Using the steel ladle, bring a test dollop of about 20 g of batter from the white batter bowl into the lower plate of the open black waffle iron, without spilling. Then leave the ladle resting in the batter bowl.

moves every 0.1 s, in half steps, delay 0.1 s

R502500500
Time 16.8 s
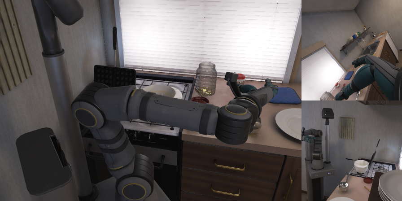C531 R561583410493513599600503507080t513490603i518589604m503590605e466584389

Rt506503501i500503499m500501500
Rt531522501i501508497m500508499
Rt549548489i503521488m500519496
Rt543570472i504527481m500530487
Rt510576460i504523481m500529483
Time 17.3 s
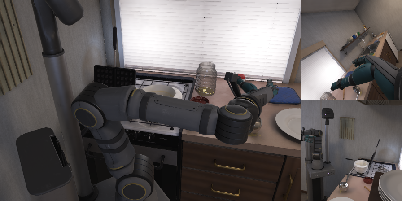C531 R561583410493513599600503507077t542508604i519597601m503598604e466584389

Rt487556468i502514486m500516489
Rt484528483i501504496m500509492
Rt491508496i500498501m500503497
Rt497501500i499483510m501493505
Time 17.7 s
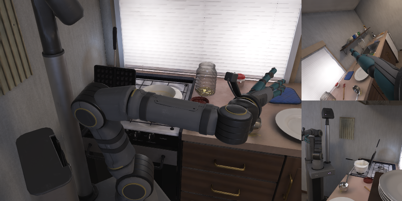C531 R561583410493513599600503507029t557580566i522618584m503625590e466584389

Rt501499501i498464510m501470513
Rt502497502i498457502m501453508
Rt503497502i498467495m500455498
Rt502498501i499484494
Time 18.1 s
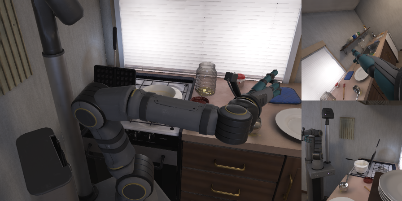C531 R561583410493513599600503507000t552583566i520584595m504598600e466584389

Ri500494496m500489495
hold
hold
R505504505498498502500
R510520521489494504500
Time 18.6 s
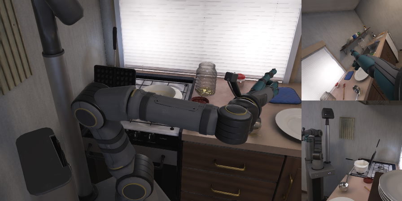C531 R561583410493513599600503507000t554581567i520567588m504571593e466584389

R520548549474486508500
R528584584454476514500e543490489
R529620619433462516500e562486489
R521650644414450510500e579486495
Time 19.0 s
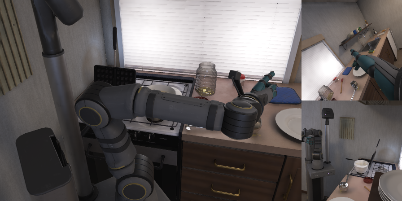C531 R563590416486524596599508513000t554581567i520567588m504571593e469583389

R507670661400438498500e592488510
R493678671391426484500e596492527
R478672675390414468500
R465656677398404453500
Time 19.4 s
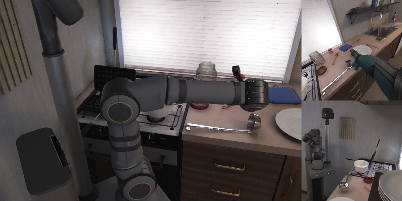C531 R565617440458566562591524535000t554581567i520567588m504571593e483581389

R454634678413398440500
R445610676430398435500
R436586668446404437500e537520584
R434566651464414443500e520522578
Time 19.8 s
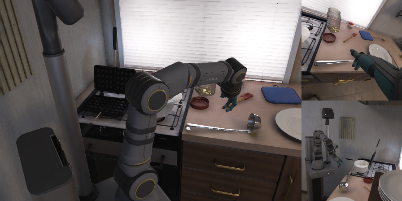C531 R559642466467594495569528567000t554581567i520567588m504571593e497583401

R437546625475430454500
R451530590487448466500
R470514551494470480500
hold
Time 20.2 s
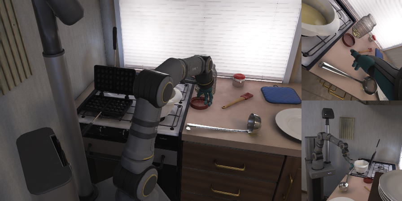C531 R550651488502595469543527586000t554581567i520567588m504571593e500586412

hold
hold
hold
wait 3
R503498497
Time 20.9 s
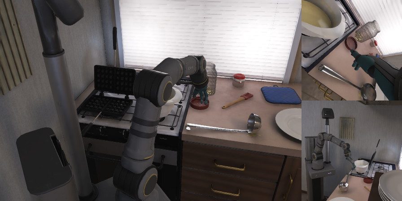C531 R548652491508595469539526588000t554581567i520567588m504571593e500586413

hold
hold
R502500498
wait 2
R502502498
R502508498
R500526498
R500550500
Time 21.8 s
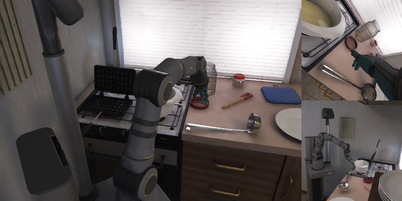C531 R548652490508595469539526588000t554581567i520567588m504571593e500586413

R498572500
R498584500
R498588498
R498586498
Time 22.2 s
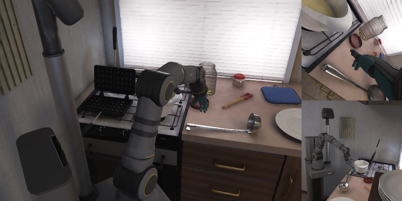C531 R548664491507595469539526588000t554581567i520567588m504571593e501587415

R500572498
R500550498
R500526498
R500510498
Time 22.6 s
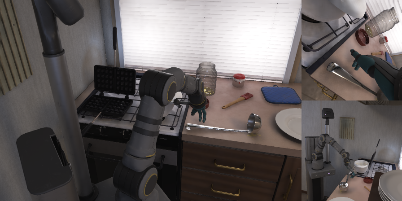C531 R548675490507595469539526588000t554581567i520567588m504571593e503589419

hold
R502500500500500502500
hold
hold
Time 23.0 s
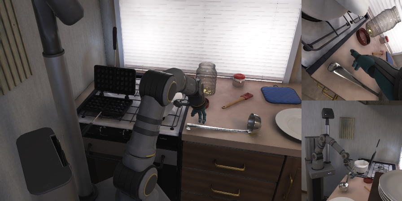C531 R548676490507595469539526588000t554581567i520567588m504571593e503590419

hold
R500500498
R500504498
R500508498
R500510498
R500512498
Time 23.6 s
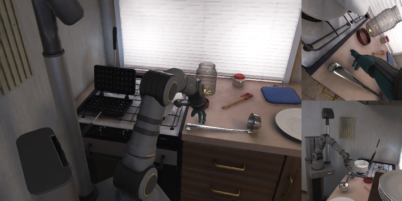C531 R548677490507595469539526588000t554581567i520567588m504571593e503590419

R500512498
R500514498
R502512498
R502512498500500498500
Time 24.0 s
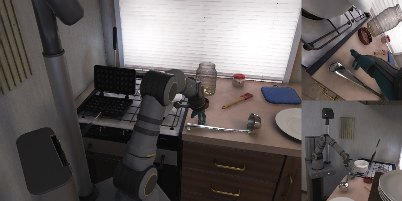C531 R548679490507595469539526588000t554581567i520567588m504571593e504590420

R500514498
R500498498500500500500
Rm500502502
hold
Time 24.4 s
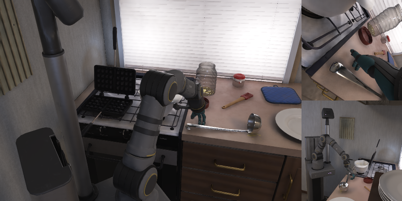C531 R548680491508595470539525589000t554581567i520567588m504569592e504590420

Rm500501502
hold
Rm500501501
hold
R501500496
R499500487
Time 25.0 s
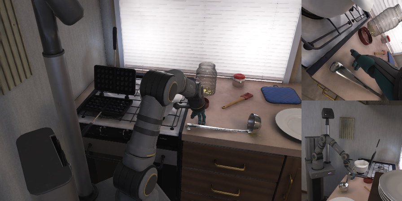C531 R548679490507595469539526588000t554581567i520567588m504570594e504590420

R495500478
R491500467
R486500462
R484500460
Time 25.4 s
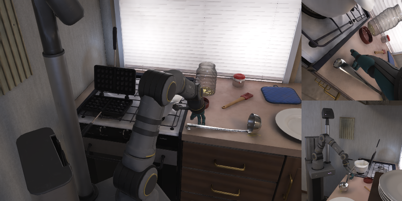C531 R546679487507595469539526589000t554581567i520567588m504571594e503589418

R482500459
R485500464
R490500473m500500499
R495500485
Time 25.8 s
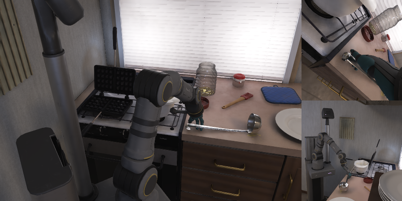C531 R544679481507595469539525589000t554581567i520567588m504571594e500586414

Rm500499499
hold
hold
Ri500495497m500495496
Rt499500500i499494496m500493496
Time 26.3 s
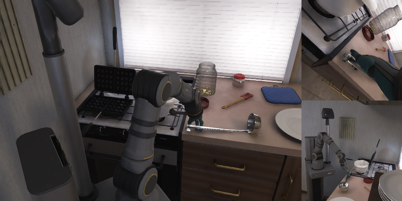C531 R543679480507595469539526588000t554581567i520567588m504571593e499586412

Rt498501500i499493496m500492496
Rt497501500i499493496m500492496
Rt496501500i500492495m500491495
Rt497501500i500492494m500491493
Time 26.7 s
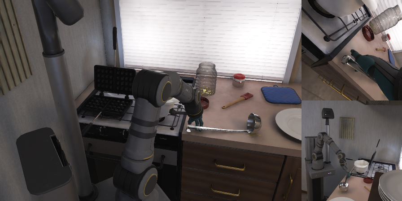C531 R543679480507595469539526588000t553581566i519559583m504562588e499586412

Rt496502499i500493494m500492493
Rt496502499i500494495m500494494
Ri500495494m500495494
Ri500496494m500495494
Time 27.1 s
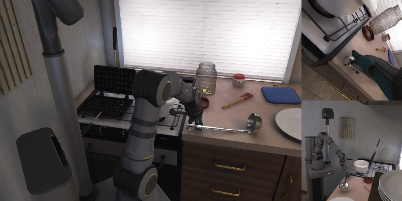C531 R543679480507595469539526588000t549583566i519551576m504553581e499586412

Ri500496494m500496494
Rt499500500i500497494m500496494
Ri500498495m500497495
Rt499500500i500498496m500498496
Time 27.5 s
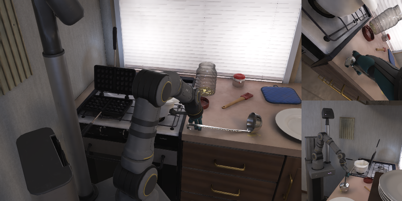C531 R543679480507595469539526588000t546584565i519545568m504547572e499586412

Ri500499497m500498496
Ri500499497
Rm500499497
Ri500499497m500499497
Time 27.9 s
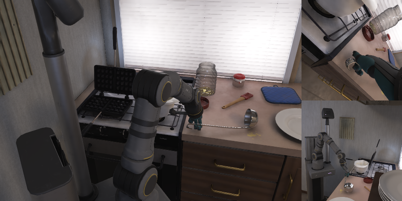C531 R543679480507595469539526588000t545584565i519544564m504544568e499586412

Rm500499497
Ri500499498m500499497
Ri500500498m500499497
R500496498i500500497
R500494498m500500497
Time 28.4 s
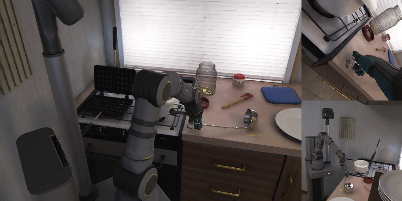C531 R543679480507595469539526588000t545584565i519542560m504543563e499586412

R502492498
R502490498i500500497m500500497
Rt502499500m500500497
Rt504498501i500500496m500500496
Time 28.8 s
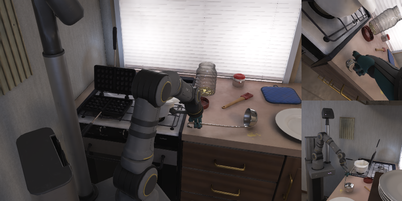C531 R543678480507595469539526588000t545584565i519542559m504543560e499586412

Rt507497501m500500496
Rt508497501i501500496m500500496
Rm500500496
Ri500500496
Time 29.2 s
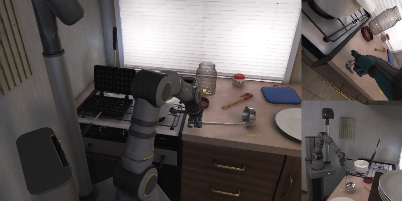C531 R543678480507595469539526588000t552581566i519540555m504543556e499586412

R500498500m500500496
R500494500m500500497
R502488500
R502476502m500500497
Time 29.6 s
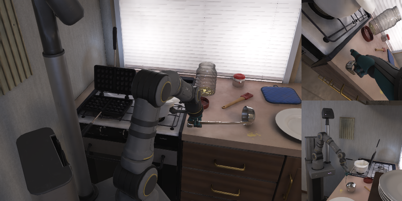C531 R543677480507595469539526588000t555580566i519539553m504543554e499586412

R503466505i501501497
R504454509m500501496
R506444511i501501496
R507436514i500501495m500501495
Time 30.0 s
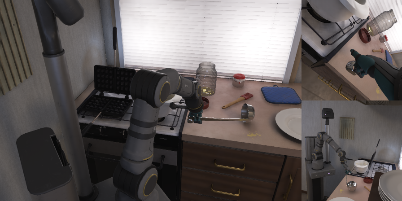C531 R543672481507595469539526588000t554581566i519538552m504542553e498585410

R507432516
R509434516i500501495m500501495
R507444514m500502495
R506460510
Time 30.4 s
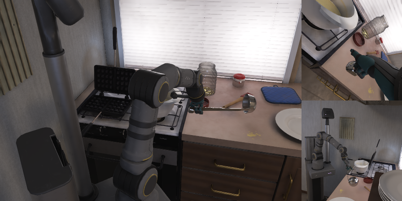C531 R544662483507595469539526588000t555581566i519537550m504541551e497584409

R503476507m501502495
R502488502
Rm500502495
Rm500502495
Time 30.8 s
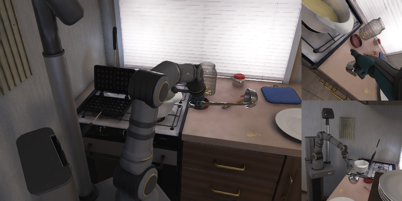C531 R545658485507595469539526588000t555581566i519536549m505540550e497584409

hold
Rm500502495
R500498500
R496492501502502500500m500502495
